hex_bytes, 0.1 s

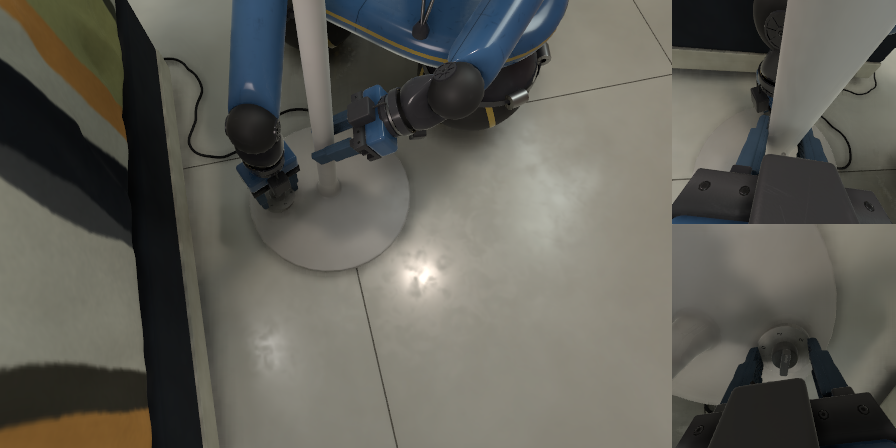R -137 753 351, 0 100 1, -82 0 -57, 56. L -41 606 367, -84 54 -3, -4 -1 100, 37. Camera 806, -3 94 35, 100 3 0

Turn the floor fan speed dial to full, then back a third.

800800800800800800672800800800800800800B6C
